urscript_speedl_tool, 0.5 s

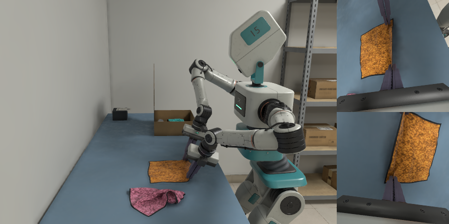R 90 588 1417, -34 94 -1, -94 -34 -3, 2. L 98 583 1209, -32 84 44, 94 34 4, 2. Base. Camera 611, 0 24 97, 100 0 0

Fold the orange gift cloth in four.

speedl(in_tool([-0.001, -0.007, -0.001, 0.00, 0.00, 0.00]), a=5) # right
rq_move(220) # right
speedl(in_tool([-0.001, 0.009, 0.002, 0.00, 0.00, 0.00]), a=5) # left
rq_move(231) # left
set_base([0.000, 0.000, 0.000])
